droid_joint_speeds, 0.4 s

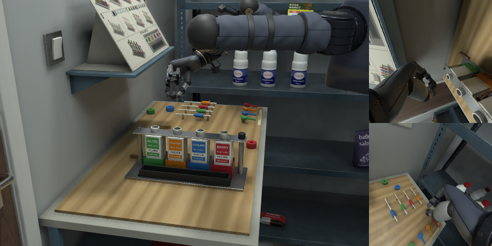R joints 67 16 -51 90 25 -106 78, 643 -92 304, 10 14 -98, 85 -52 1, 0, tips 15 37 125, 16 56 126, 6 44 74, -10 40 66, -21 39 60. L joints 93 50 -107 112 40 -113 63, 498 376 251, -28 71 -65, -93 -37 0, 7, tips 16 -32 124, 16 -63 125, 7 -45 64, -10 -43 57, -22 -42 51. Torso joints 782. Base. Camera -351 1257 610, 63 -69 -35, -74 -67 -1

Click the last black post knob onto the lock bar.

[0.01, 0.00, 0.00, 0.00, 0.01, -0.01, 0.00, 1.00, 0.000, 0.000, 0.000, 0.000, 0.000, 0.000, 0.000, 0.000, 0.000, 0.000, 0.000, 0.000, 0.000, 0.000, 0.000, -0.10, -0.23, -0.52, -0.62, -0.43, 0.27, -0.34, 1.00, -0.001, -0.016, -0.005, 0.003, 0.017, -0.007, 0.000, 0.000, -0.003, 0.000, 0.000, -0.003, 0.000, 0.000, 0.000, -0.005, 0.000, 0.000, 0.000]
